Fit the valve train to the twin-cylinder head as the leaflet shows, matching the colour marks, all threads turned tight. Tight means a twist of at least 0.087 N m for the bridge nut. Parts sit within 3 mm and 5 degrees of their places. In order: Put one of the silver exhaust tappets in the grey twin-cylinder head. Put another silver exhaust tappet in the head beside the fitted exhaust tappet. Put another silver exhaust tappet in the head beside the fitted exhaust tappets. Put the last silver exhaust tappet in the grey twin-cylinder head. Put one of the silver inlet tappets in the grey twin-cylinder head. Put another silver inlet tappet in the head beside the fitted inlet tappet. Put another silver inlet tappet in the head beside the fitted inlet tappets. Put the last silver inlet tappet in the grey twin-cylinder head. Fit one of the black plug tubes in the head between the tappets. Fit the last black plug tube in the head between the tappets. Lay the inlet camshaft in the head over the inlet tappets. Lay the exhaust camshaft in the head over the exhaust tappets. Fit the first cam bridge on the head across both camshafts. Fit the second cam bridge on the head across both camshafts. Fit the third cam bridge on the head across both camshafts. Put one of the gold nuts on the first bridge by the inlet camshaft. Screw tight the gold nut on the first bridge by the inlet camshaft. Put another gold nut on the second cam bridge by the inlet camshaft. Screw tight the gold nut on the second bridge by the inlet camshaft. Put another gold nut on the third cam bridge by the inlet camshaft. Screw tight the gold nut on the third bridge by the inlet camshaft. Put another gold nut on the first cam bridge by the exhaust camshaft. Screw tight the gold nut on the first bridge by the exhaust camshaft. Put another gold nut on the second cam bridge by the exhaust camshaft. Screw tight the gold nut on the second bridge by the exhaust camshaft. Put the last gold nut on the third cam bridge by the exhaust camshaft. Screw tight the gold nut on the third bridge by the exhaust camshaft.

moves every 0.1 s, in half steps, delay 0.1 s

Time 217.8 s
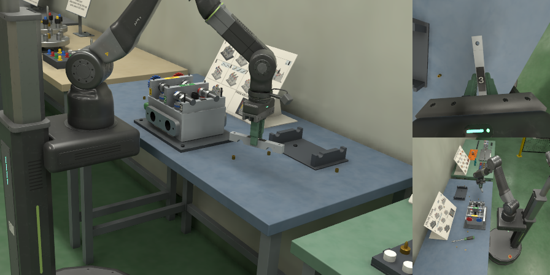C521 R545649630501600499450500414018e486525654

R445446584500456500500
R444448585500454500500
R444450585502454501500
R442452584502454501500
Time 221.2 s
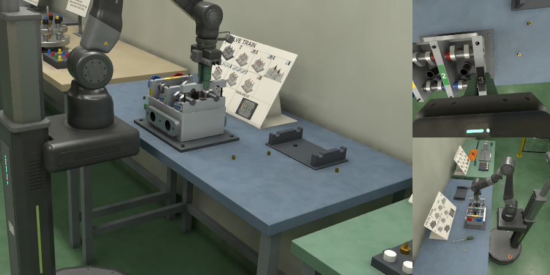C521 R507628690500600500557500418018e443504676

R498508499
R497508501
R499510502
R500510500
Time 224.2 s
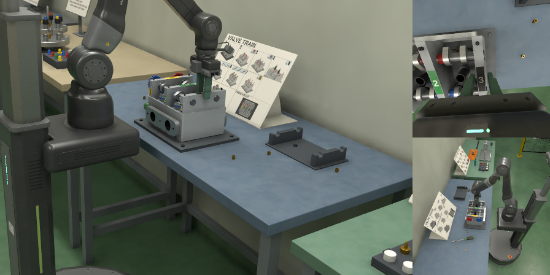C521 R506636690500600500557500418030e448506679

R501458496500492500500
R507452490500482500496
R516462475500458500500
R526482460500436500500
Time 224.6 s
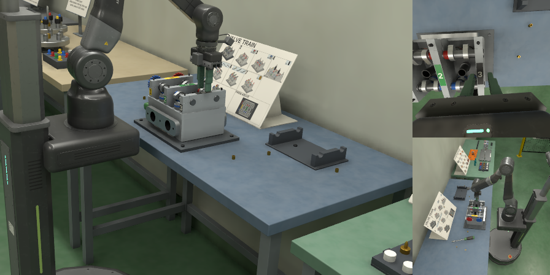C521 R507628689500600500563500422030e443504676

R534504453500422500500
R535520451500416500500
R535530451498414499500
R535536451498414499500
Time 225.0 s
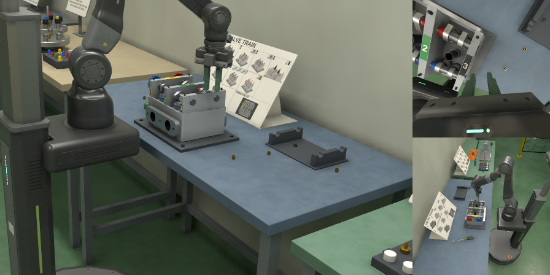C521 R514628680499600501594501466026e448505674

R535540451498414499500
R535544451501414498500
R534550453501416498500
R534556453498416499500
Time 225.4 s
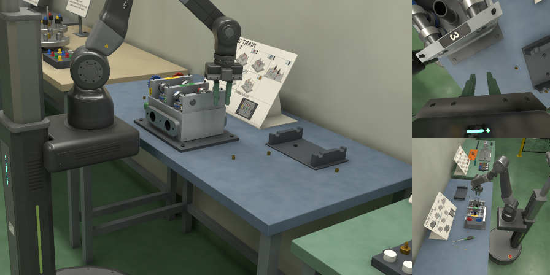C521 R522637669499600500596500529026e460509673

R535562451498414499500
R534566453500416500500
R527570458501428498500
R521568468499444497500
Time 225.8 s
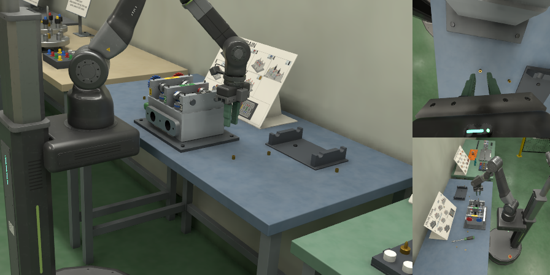C521 R530650658499600500560500580026e476517670

R509554482498468499500
R501534496
R497514501
R497504501
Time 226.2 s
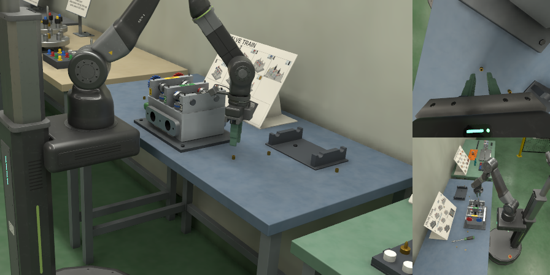C521 R533663654499600500537500593026e487525668

hold
hold
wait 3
R496498502
hold
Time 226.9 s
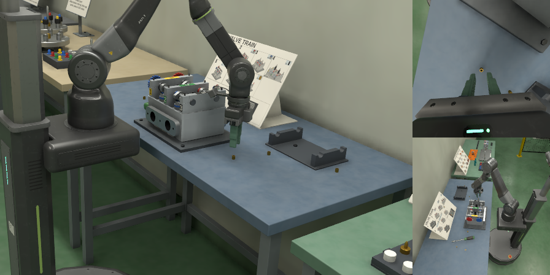C521 R533663654500600500537500593026e487525668

hold
R497498501
hold
R497500501501498498500
R497510501501494498500
R497524501500492500500
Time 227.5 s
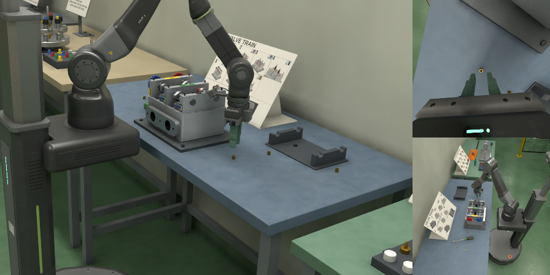C521 R533663654500600500536500593026e487525668

R497536501500490500500
R497542501501490498500
R497536501
R497526501
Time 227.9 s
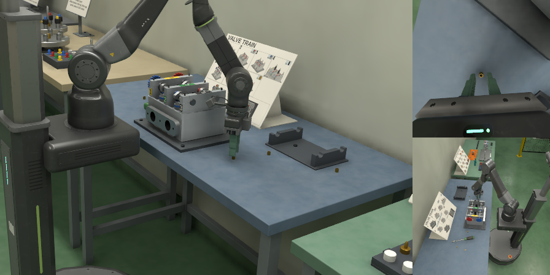C521 R532672654500600501530499596026e493531668

R497512501
hold
hold
R497498501500500500481
hold
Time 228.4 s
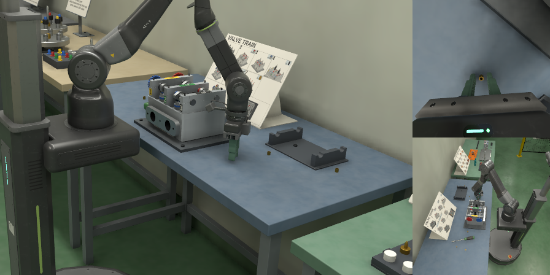C521 R532674654500600501530499596026e495532668

hold
hold
hold
hold
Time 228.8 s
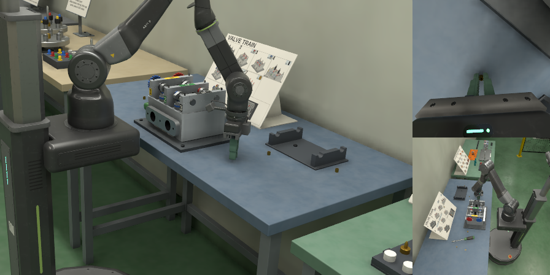C521 R532674654500600501530499596009e495532668

R497498501498500499497
hold
R497498501500500500500
hold
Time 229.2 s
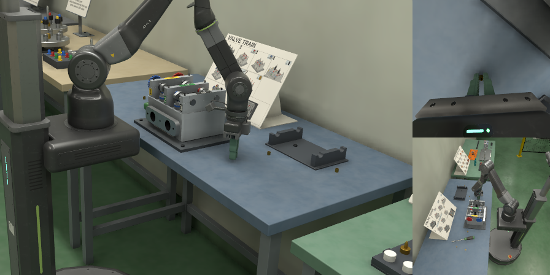C521 R532674654500600500529500596009e494532668

hold
R497486501
R496468502
R492442504500498500500
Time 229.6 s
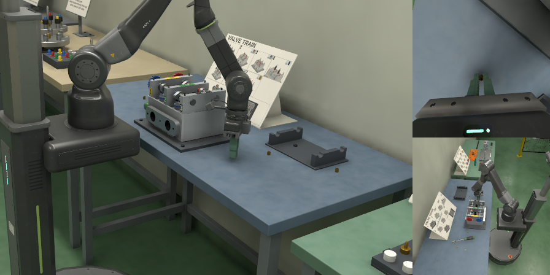C521 R532672654500600500530500596009e494531668

R486420510500494500500
R477406521500488500500
R466404530500484500500
R456410541500480500500
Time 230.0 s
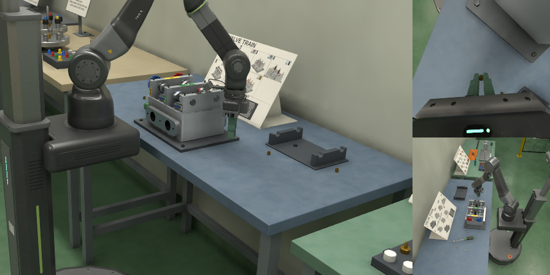C521 R528652658501600500522500598009e476517670

R449418548500474500500
R442424552500472500500
R437430556500470500500
R433438561502466501500
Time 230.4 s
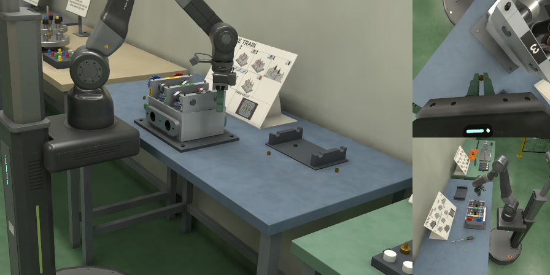C521 R516636669501600500502500600009e455507672

R431446565501466503500
R430452566499464502500
R429456568500464500500
R426460569502462501500
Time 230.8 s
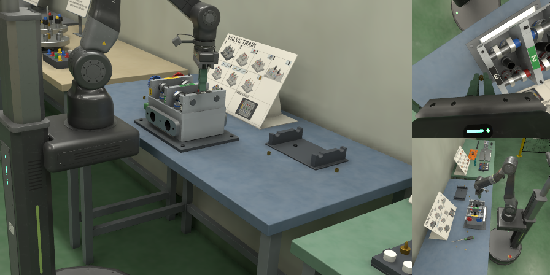C521 R503626682501600499478501598009e440503672

R423466569502462501500
R424472572502462501500
R423476574502460501500
R422482575501460503500
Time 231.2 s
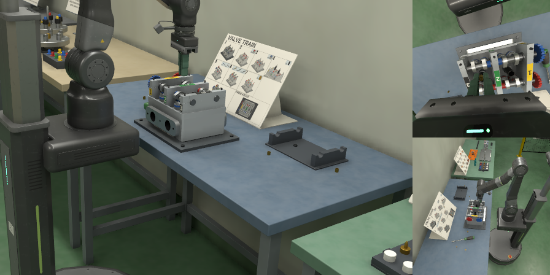C521 R485618699501600500448501586009e421501666

R422490575502460501500
R423500576502460501500
R426512573502462501500
R440530559501470503500
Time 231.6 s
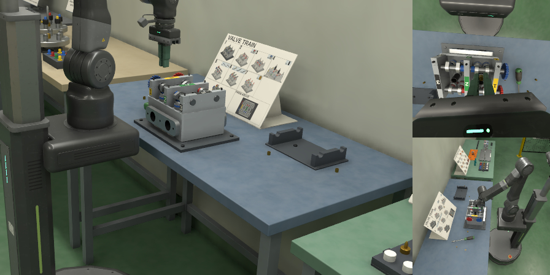C521 R470618713501600500428501569009e418500663

R458542542501478503500
R477540523502488501500
R492530509
R500518500
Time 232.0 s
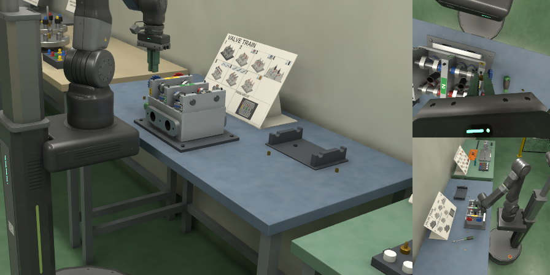C521 R462626720501600500419501559009e421501671

R501510498502500501500
R500504500
hold
hold
